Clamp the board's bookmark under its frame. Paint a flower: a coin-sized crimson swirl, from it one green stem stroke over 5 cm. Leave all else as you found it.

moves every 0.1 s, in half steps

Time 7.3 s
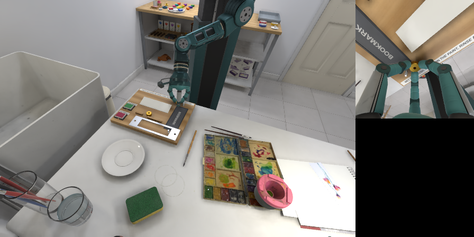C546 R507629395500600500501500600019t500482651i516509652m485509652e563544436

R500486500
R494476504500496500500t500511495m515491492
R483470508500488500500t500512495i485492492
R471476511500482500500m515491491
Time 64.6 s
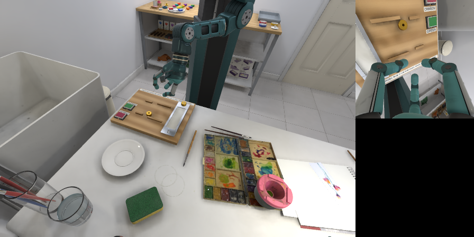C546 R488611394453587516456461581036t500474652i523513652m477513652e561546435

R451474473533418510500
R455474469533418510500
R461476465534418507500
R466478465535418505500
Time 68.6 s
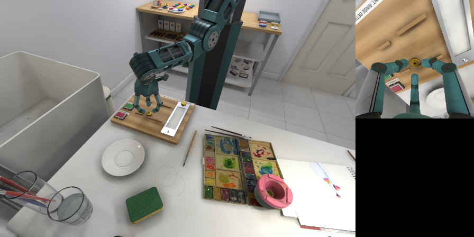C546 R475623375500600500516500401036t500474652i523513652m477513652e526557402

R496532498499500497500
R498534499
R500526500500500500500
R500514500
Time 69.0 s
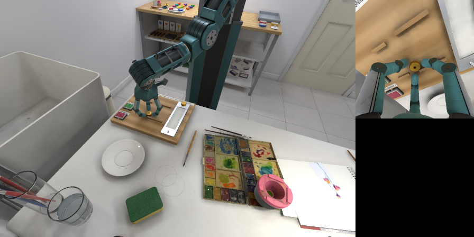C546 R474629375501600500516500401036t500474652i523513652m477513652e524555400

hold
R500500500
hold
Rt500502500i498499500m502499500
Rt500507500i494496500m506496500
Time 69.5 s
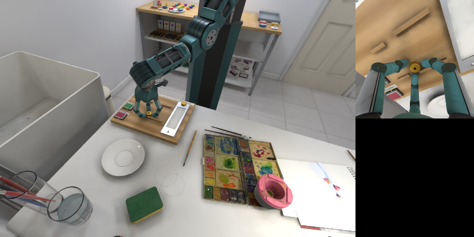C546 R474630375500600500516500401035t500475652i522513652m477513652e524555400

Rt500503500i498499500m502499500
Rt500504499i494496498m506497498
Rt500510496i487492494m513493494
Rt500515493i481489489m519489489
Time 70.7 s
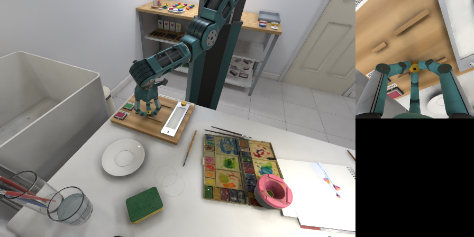C546 R474628375500600500517500402018t500482651i515509651m485509650e525555401

R526468472500446500500
R538472460500424500500
R545480454500412500500
R546488451500406500500
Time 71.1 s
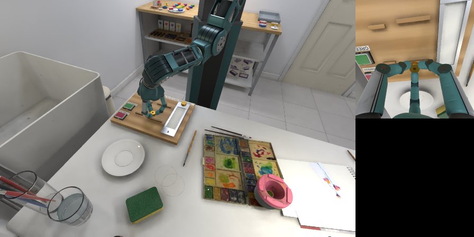C546 R481623367500600500562500421018t500482651i515509651m485509650e535561403

R547492449500404500500
R547496449500402500500
R549500450498402499500
R549504450498402499500
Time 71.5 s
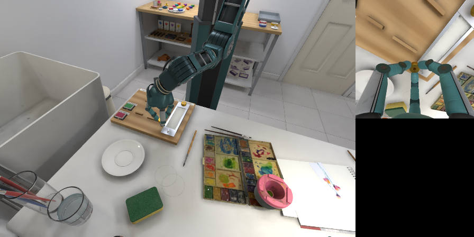C546 R491622356500600501598500480018t500482651i515509651m485509650e545566407

R545506454500408500500
R528510471500440500500
R509514489
R500512500
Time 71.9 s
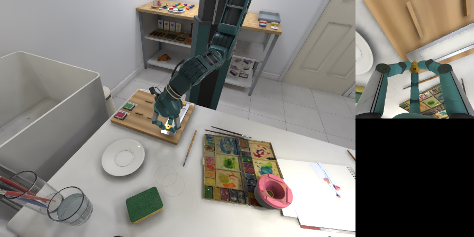C546 R497624350500600501597500524018t500482651i515509651m485509650e548568410

R499508502
hold
hold
R500500500
hold
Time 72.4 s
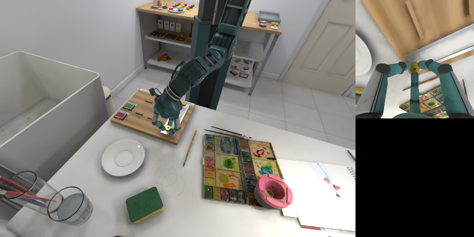C546 R497625350500600501597500523018t500482651i515509651m485509650e548568410

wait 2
R502500501
R502506501
R502510501
R500514500
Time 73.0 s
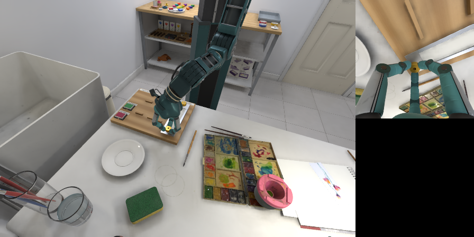C546 R497626350500600501597500523018t500482651i515509651m485509650e548568410

R500516500
R500512500
hold
hold
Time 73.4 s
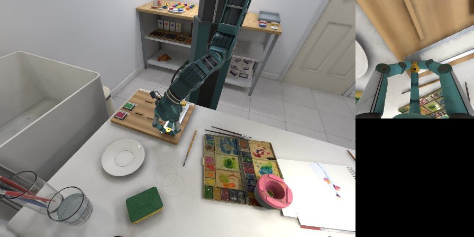C546 R498628350500600501597500523018t500482651i515509651m485509650e548568410

R500502500500544500500
R500502500500590500500
R500502500500612500500
R500502500500614500500
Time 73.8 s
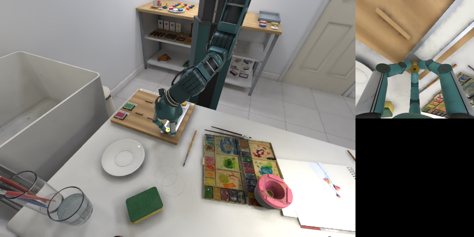C546 R498628350501600500596499473018t500482651i515509651m485509650e546565403

R501502498500614500500
R499500497502614501500
R498500499501614498500
R498500499501614498500
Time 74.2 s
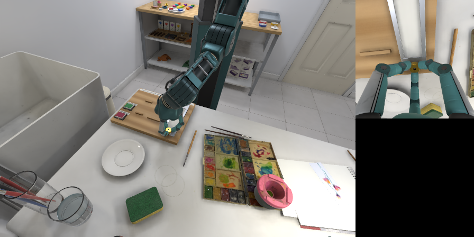C546 R498628350500600500546500411018t500482651i515509651m485509650e537555390

R498500499500614500500
R498500499500614500500
R500500500498616499500
R500500500498616499500
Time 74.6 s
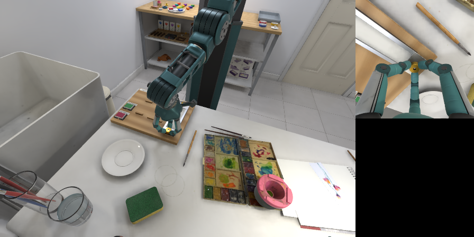C546 R498628350499600500467500406018t500482651i515509651m485509650e526543382

R498500499498616499500
R498500499498614499500
R500500500498614499500
R500500500498614499500
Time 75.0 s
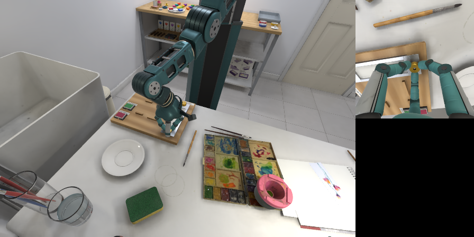C546 R497628350499600500409500460018t500482651i515509651m485509650e522545388

R498502499498614499500
R498500499497616501500
R500500500497616501500
R500500500497616501500
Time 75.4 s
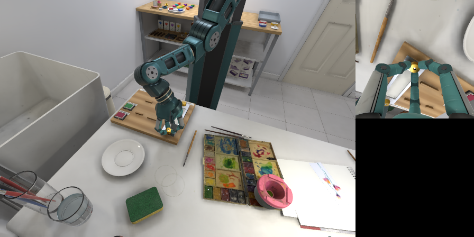C546 R497628350500600501408499539018t500482651i515509651m485509650e528557401

R500500500497616501500
R500500500499614502500
R500500500499614502500
R500500500498608504500
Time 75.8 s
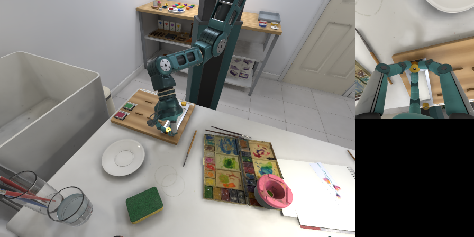C546 R497628350501600501465499594018t500482651i515509650m485509650e538566412

R501500498497570503500
R501500498497528503500
hold
hold
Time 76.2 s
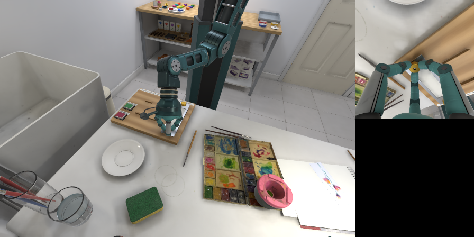C546 R498628350500600500496500600018t500482651i515509651m485509650e543568415

Rt500509496i488493494m512493494
Rt500503499i496498498m504498498
Rt500499500i501500500m499500500
Rt500499500
Rt500498500i501501500m499501500
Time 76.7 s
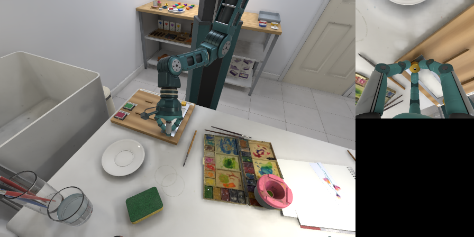C546 R498628350500600500496500600022t500481651i517510651m483510651e543568415

Rt500498500i501501500m498501500
Rt500498500
hold
R499500502500492500500
R499500502502454501500
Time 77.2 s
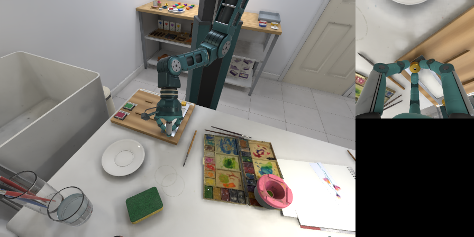C546 R498628350499600500491500600026t500479651i518510651m481511651e543568415

R498500499502414501500
R499498497500392500500t500498501i502501501m498501501
R498500499499386497500t500497501i503502501
R498500499499386497500t500497501m497502501
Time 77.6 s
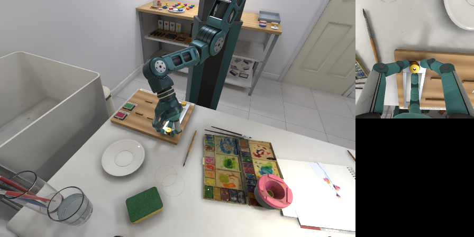C546 R497629350499600500424500565030t500476652i520511652m480512652e534563408

R500498500500386500500
R501498498500386500500
R501498498501386498500t500499500i501501500
R501498498501386498500
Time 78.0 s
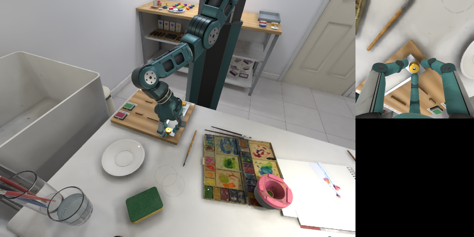C546 R497628350500600499400500499033t500475652i521512652m478512652e524552395

R501500498500386500500
R503500499500386500500
R502498501500386500500
R502498501500386500500
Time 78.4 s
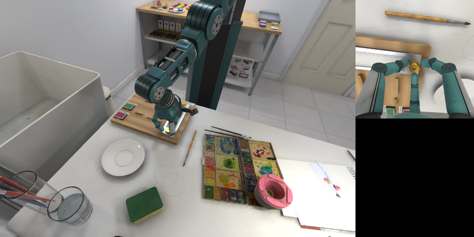C546 R497628350500600499440499420034t500475652i522513652m478513652e522540383

R502500501500386500500
R502502501502386501500
R502500501502386501500
R502500501500388500500
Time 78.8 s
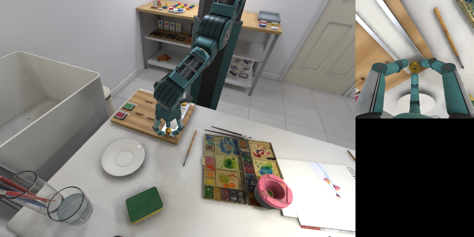C546 R497628350501600500517500402034t500475652i522513652m478513652e531548385

R502500501500386500500
R501500503499386502500
R502500501499386502500
R501502503500386500500
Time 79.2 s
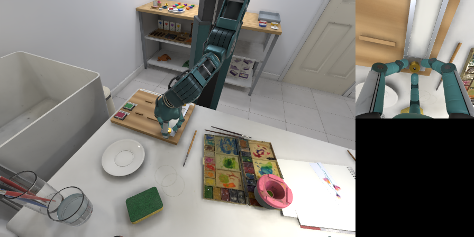C546 R497628350501600500584499446034t500475652i522513652m478513652e542560396

R500500500500386500500
R501500503500388500500
R499500502499394502500
R499500502499432502500
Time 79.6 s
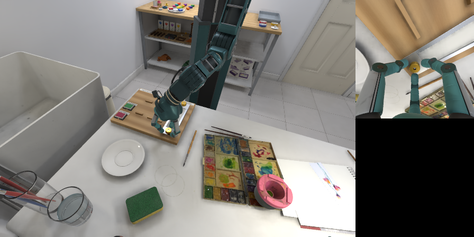C546 R497628350500600501598500519034t500475652i522513652m478513652e548568409

hold
R501500498500496500500
hold
Rt500502500i498499500m502499500
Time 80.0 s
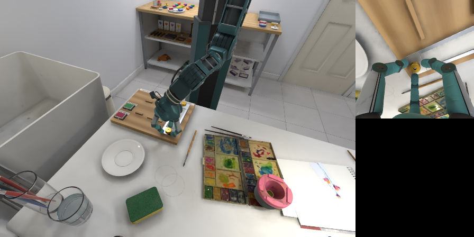C546 R497628350500600501597500524034t500475652i522513652m478513652e548568410

Rt500505500i493496500m506496500
R499500502i495497500m505497500
Rt500505500i496498500
Rt500505500i500500501m504498500
Rt500502500i499500500m501500500
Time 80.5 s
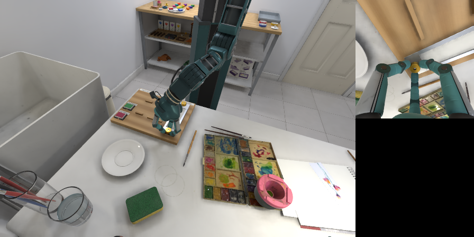C546 R497628350500600501597500523023t500481653i518510653m483510653e548568410

Rt500505497i492495496m508496496
Rt500510495i484491491m515492492
R500500500500508500500
R500500500500544500500
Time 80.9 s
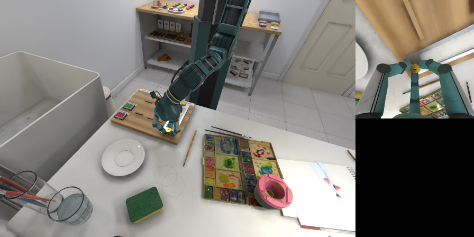C546 R497628350500600501598500518019t500482652i516509652m484509652e548568410

R502500501500586500500
R501500498500610500500
R501500498500614500500t500511495i485491492m516491492
R501500498500614500500t500512494i483490490m517490490
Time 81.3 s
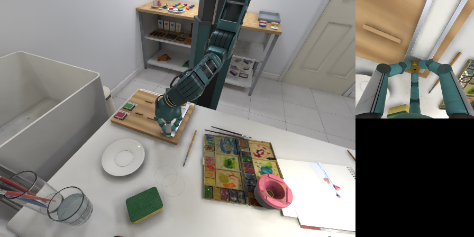C546 R497628350500600500584500445019t500482652i516509652m484509652e544563400

R501500498500614500500t500514493i481489489m519490489
R501500498501614498500
R501500498501614498500
R499500497501614498500
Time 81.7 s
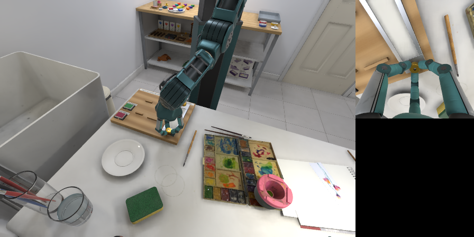C546 R498629350500600500517500401019t500482652i515509651m485509652e535552387

R498498499500614500500
R500498500500614500500
R498500499498614499500
R498500499498616499500
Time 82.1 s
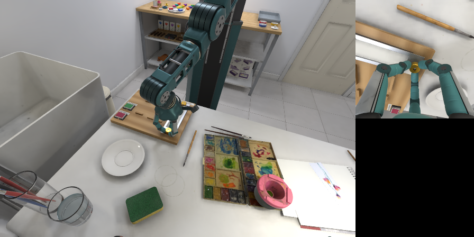C546 R497629350500600500440500420019t500482652i515509651m485509652e524540382

R498498499498616499500
R498500499498614499500
R498500499498614499500
R498500499498614499500
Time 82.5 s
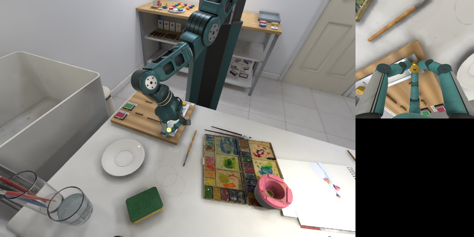C546 R498629350500600501401500489019t500482652i515509652m485509652e522548392

R498500499497614501500
R498500499497616501500
R500500500497616501500
R500500500499614502500
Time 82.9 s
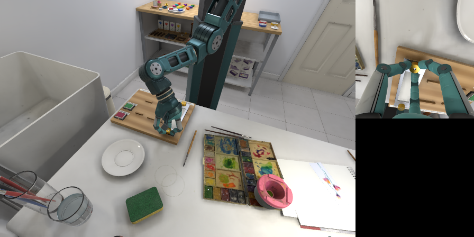C546 R498629350500600500424500565019t500482652i515509651m485509652e530560405

R500500500499614502500
R500500500500614500500
R500500500498606499500
R500500500497568501500
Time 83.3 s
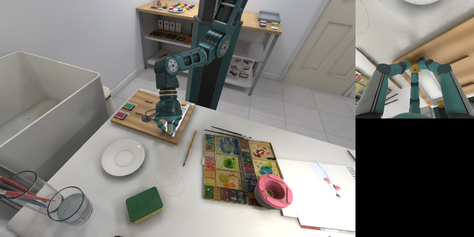C546 R497629350500600500491500600019t500483651i515509651m485509652e541568414

R500500500499528502500
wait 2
Rt500510495i486492493m514492492
Rt500503499i495497498m505497498
Rt500499500i501500500m499500500
Rt500499500
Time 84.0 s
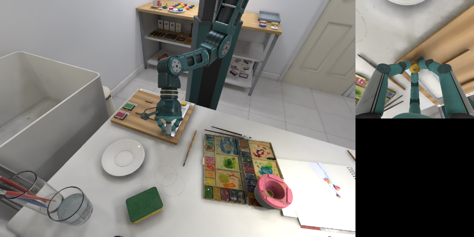C546 R497629350499600500496500600022t500481652i517510652m483510652e543568415

R500500500t500498500i501501500m499501500
Rt500498500i502501500m499501500
Rt500496500i503502500m497502500
Rt500497500
hold
Rt500498500i502501500m498501500
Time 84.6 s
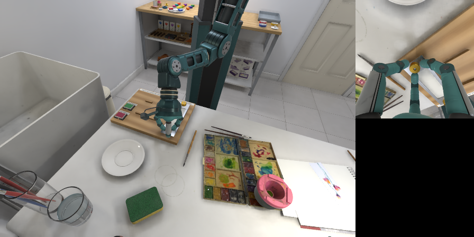C546 R497629350500600500496500600030t500477652i520511652m480512652e543568415

R500500500500492500500
R500500500500454500500
R500502500500412500500
R498500499500390500500m498501500
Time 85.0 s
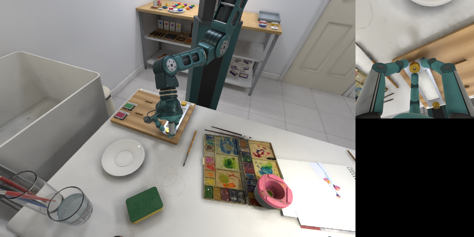C546 R498629350499600500466499594032t500475652i521512652m479512652e539567412

R498500499500386500500
R500500500501386498500
R500500500501386498500m500500501
R501500498501386498500m501500500
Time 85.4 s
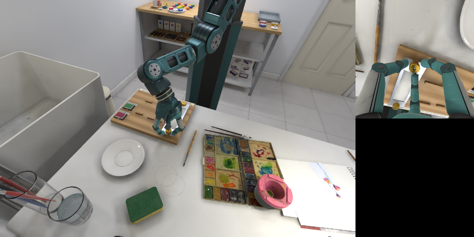C546 R497629350499600500408500539034t500475652i521512652m476514653e528558402

R501500498500386500500t500500501
R496500494497386501500m504498499
R488498488497384503500m505497499
R483500484497384503500
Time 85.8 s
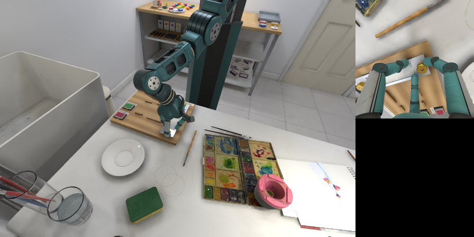C546 R500629352501600501408501462042t500475653i530517654m476514653e522546390

R485500480497382503500i489494498m505497499
R497504497502380501500i491495498m501499500
R505502504502382501500i491495497m499501500
R510500511502384501500
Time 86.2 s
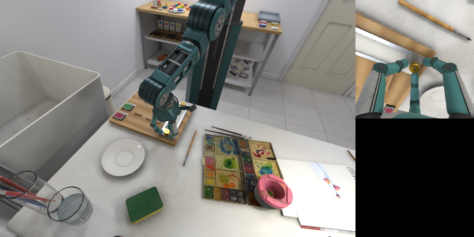C546 R496628348500600498466498406034t500475653i525515654m480511652e525541381

R513502515503384499500i490494496m498501500
R508504512503382499500t500505498
R501504512502382501500t500513496
R495500498497382503500t500509497i502501501
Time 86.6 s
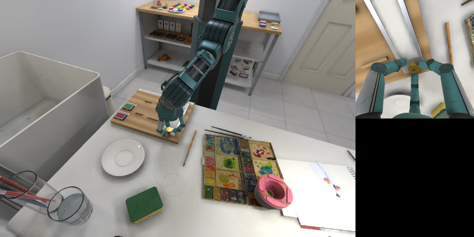C546 R499629351503600501545500411031t500472653i516509650m479512652e537554389

R487500490496382505500t500508497i505503502
R486500487496382505500
R488500483494380504500t500507497m507496499
R497506497497380501500t500499500
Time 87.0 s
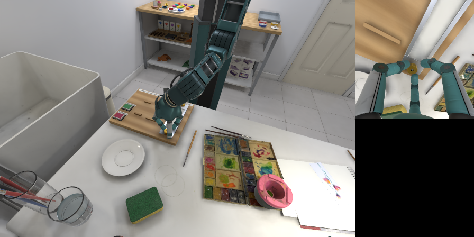C546 R497628350501600501596499472031t500479651i521512652m477513652e545564402

R503500499497390501500t500497501
R504500502497430501500
R502500501497472501500t500498501
R500502500t500499501m499500500
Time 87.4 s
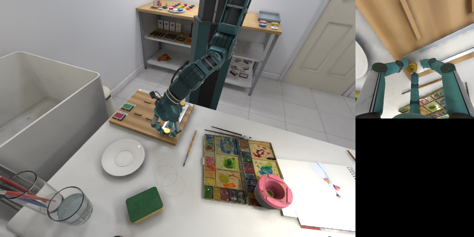C546 R497628350500600501597500524032t500475652i521512652m479512652e548568410

hold
hold
hold
Rt500505500i496498500m504498500
